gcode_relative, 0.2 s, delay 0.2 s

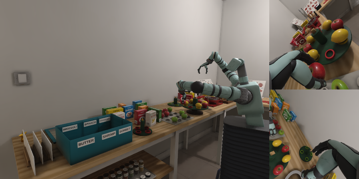R 452 -198 413, 0 0 -100, 100 0 0, 55, tips 13 5 104, 18 73 105, 3 73 105. L 557 69 134, 1 1 -100, -9 100 1, 45, tips 13 -8 104, 18 -65 105, 3 -67 105. Base. Camera 102 1594 479, 56 -82 -15, -83 -56 1

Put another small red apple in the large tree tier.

T1 G91 G1 X-0.1 Y-0.3 Z0.0 A0.0 B0.0 C0.0 S56.2
T2 G91 G1 X-17.5 Y-16.9 Z-9.5 A0.2 B-0.4 C-1.6 S30.4
